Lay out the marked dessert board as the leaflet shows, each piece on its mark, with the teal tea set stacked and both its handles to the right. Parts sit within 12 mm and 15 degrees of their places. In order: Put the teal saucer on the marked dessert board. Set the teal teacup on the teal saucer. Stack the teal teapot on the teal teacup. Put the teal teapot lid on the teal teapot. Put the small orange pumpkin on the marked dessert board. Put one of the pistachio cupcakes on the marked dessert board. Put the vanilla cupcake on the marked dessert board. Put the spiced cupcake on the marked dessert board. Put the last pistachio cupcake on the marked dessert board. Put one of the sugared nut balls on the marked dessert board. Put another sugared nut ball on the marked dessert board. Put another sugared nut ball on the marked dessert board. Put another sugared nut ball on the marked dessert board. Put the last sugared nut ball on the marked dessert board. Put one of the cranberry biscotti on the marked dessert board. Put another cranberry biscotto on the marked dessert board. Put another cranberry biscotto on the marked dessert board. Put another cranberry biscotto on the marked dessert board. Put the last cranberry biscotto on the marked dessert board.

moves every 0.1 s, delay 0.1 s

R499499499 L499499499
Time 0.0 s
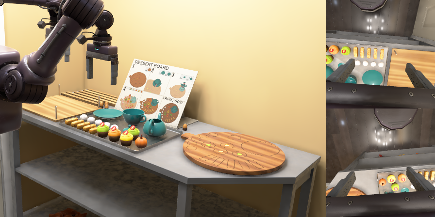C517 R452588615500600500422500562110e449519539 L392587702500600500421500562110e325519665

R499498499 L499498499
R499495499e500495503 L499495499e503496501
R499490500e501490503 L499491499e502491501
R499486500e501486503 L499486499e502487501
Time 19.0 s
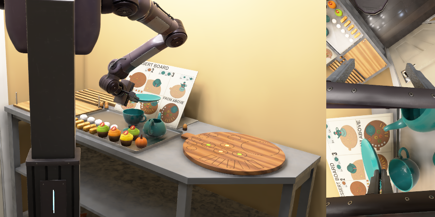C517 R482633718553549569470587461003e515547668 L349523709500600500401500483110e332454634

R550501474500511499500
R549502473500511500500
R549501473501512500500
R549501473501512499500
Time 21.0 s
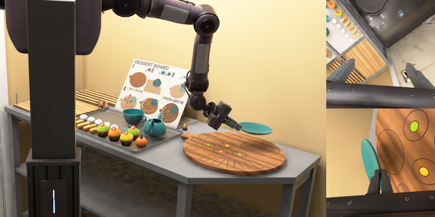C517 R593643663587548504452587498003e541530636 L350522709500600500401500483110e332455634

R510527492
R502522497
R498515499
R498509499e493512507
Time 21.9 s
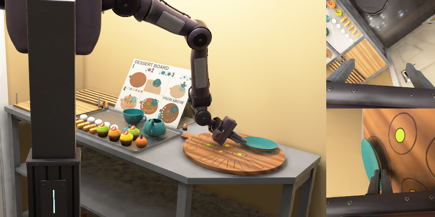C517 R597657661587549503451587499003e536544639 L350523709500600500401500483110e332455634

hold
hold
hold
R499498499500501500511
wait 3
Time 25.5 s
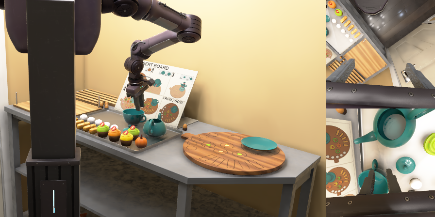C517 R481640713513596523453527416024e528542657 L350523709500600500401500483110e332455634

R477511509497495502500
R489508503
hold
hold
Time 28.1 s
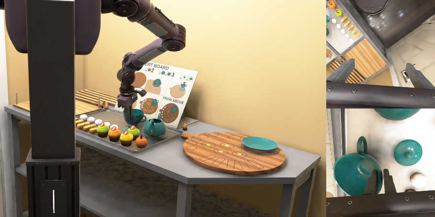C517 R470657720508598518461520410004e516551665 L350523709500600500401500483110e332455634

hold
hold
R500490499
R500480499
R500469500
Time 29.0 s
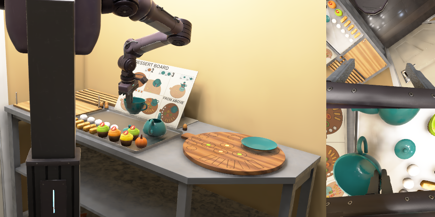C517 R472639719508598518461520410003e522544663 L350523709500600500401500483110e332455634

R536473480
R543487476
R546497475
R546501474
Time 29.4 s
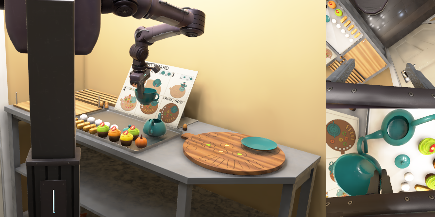C517 R487628712508598518461520410003e534534652 L350523709500600500401500483110e332455634

R545502474
R545502475
R545502475
R546502474
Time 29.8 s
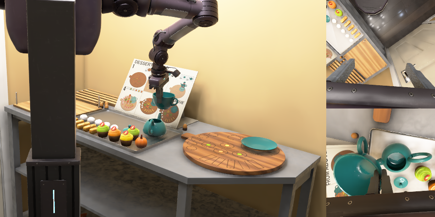C517 R508629701507598518461519410003e542522638 L350522709500600500401500483110e332455634

R546502474
R546501475
R546502475
R546502474e500486485
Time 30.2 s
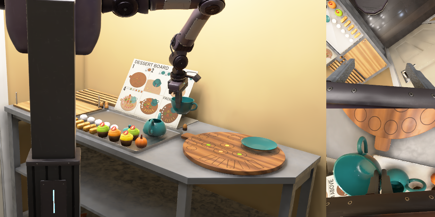C517 R529631691507598518461519410003e544510628 L350523709500600500401500483110e332455634

R546502474
R545501475
R545502474
R545502474
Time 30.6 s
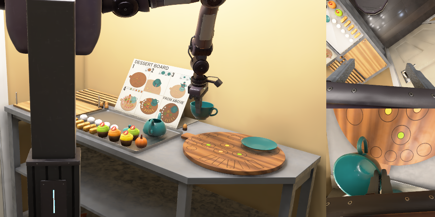C517 R550632680507598518461519410003e544504622 L350523709500600500401500483110e332455634

R546502474
R546501474
R545501475
R545502475
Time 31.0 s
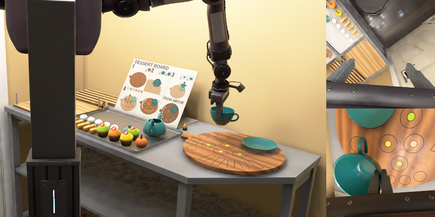C517 R571634670507598518461519410003e544502621 L350523709500600500401500483110e332455634

R545502474
R545503474
R544504475
R540507477
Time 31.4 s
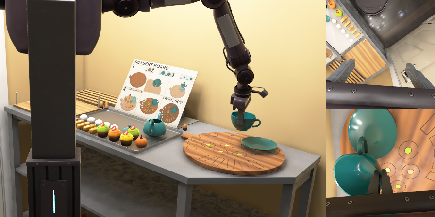C517 R592636659507598518461519410003e544506624 L350523709500600500401500483110e332455634

R534509480
R523512487
R512513493
R503509497
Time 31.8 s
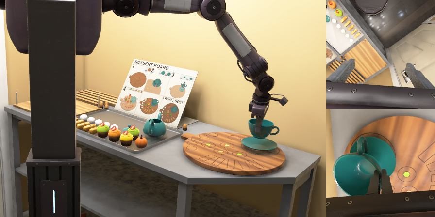C517 R608641652507598518461519410003e544520629 L350522709500600500401500483110e332455634

hold
hold
hold
hold
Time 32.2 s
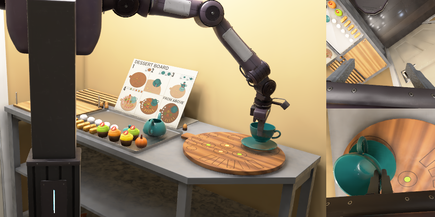C517 R609643651508598518461519410003e543524631 L350523709500600500401500483110e332455634

hold
R499498499
hold
R498497498
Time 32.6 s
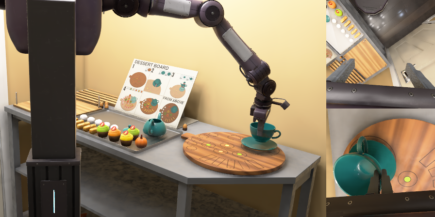C517 R609643651508598518461519410003e543524631 L350523709500600500401500483110e332455634

hold
hold
hold
R499503500502500499500
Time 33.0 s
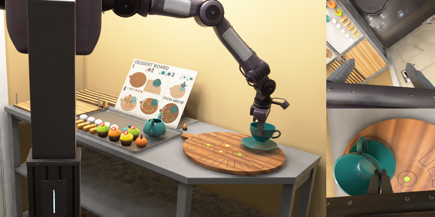C517 R609643651508598518461519410003e544524631 L350523709500600500401500483110e332455634

R499508500503500499500
R498510500
R498509500502501499500
R498508499
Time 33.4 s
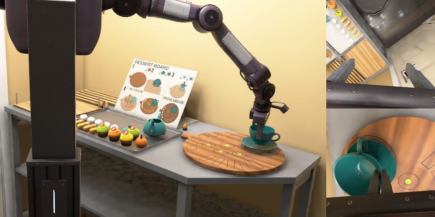C517 R609647652508598520461522411003e543529631 L350523709500600500401500483110e332455634

R499507499
R499505499
R498503498
hold
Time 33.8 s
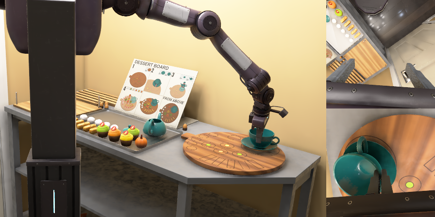C517 R609651651509597521460523411003e541534631 L350523709500600500401500483110e332455634

hold
R499499499500500500511
hold
R499498500
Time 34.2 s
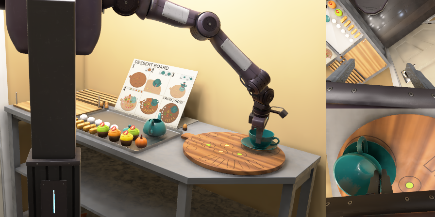C517 R609651651509597521460523411003e541535631 L350523709500600500401500483110e332455634

hold
R499499499
hold
hold
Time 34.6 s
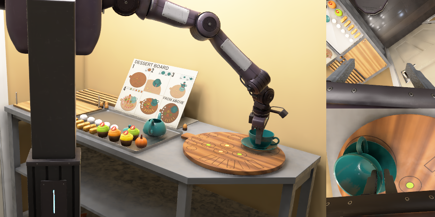C517 R609651652509597521460523411014e541535631 L350523709500600500401500483110e332455634

hold
R498485496
R496471494
R488465498500503499500
R477469505499506500500e505444484 Le502500501
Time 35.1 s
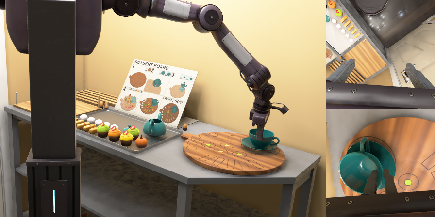C517 R609645651509597521460523411014e543526631 L350523709500600500401500483110e332455634

R465479513497509500500e500457487
R457491519496512500540
R452498522496514500540
R453500521495515500540
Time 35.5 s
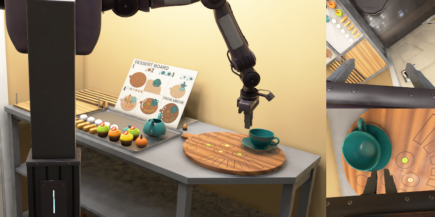C517 R594636655512598517448521417014e544505625 L349522709500600500401500483110e332455634

R453501521495515500540
R453501520496516500540
R452501520496516500540
R452501520496515501540
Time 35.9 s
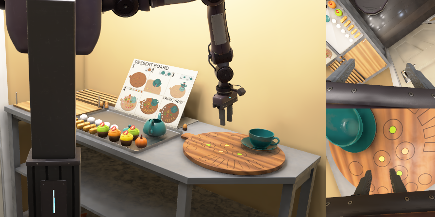C517 R576637664516598508433516428038e544503624 L350523709500600500401500483110e332455634

R452501520496515501540
R452501520496515501536
R452501520496515501500
R451502520496515502500
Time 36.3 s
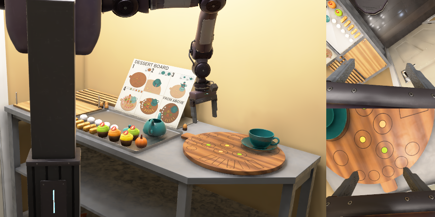C517 R552637674515599497416511448102e544510628 L350523709500600500401500483110e332455634

R451501520496515502500
R451501520496515502500
R451501520496515502500
R451501521496515502500
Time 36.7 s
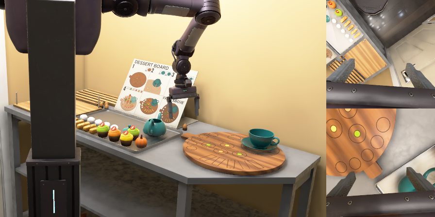C517 R530638683511599488405506468110e542523637 L350523709500600500401500483110e332455634

R452502520497515502500e484526530
R453503519497514503500
R462505516498511502500
R473509510499507501500
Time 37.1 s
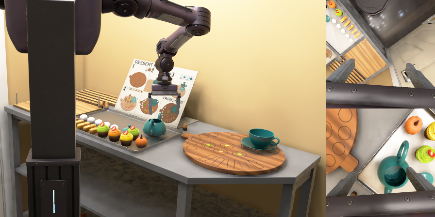C517 R508639692504598481400502490110e536534649 L350523709500600500401500483110e332454634

R486506504500503501500
hold
hold
hold
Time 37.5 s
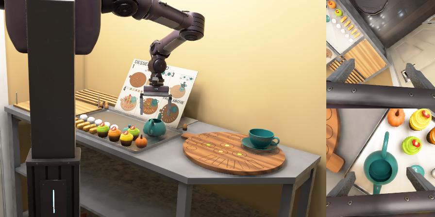C517 R501642695501598480400500497110e532538653 L350523709500600500401500483110e332454634

R499509499
R499518500
R499521499
R500521499500500500500
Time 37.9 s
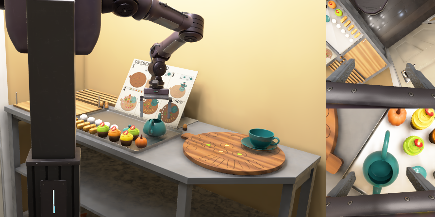C517 R501646695501598480400500497110e531540654 L350522709500600500401500483110e332454634

R500521499
R500519498500500500500
R500516499
R499514499
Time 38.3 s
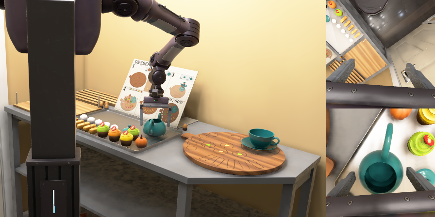C517 R501656695501598479400500497110e528545655 L350523709500600500401500483110e332454634

R499510499
R499506499
R500503499
hold
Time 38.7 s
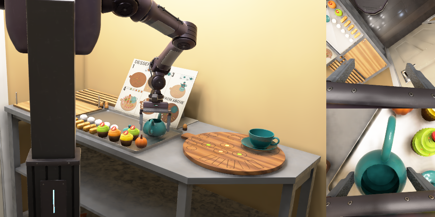C517 R501661695501598479400500497110e525548656 L350523709500600500401500483110e332454634

hold
R499498499500500500460
R499499499500500500460
R499499499500500500460
hold
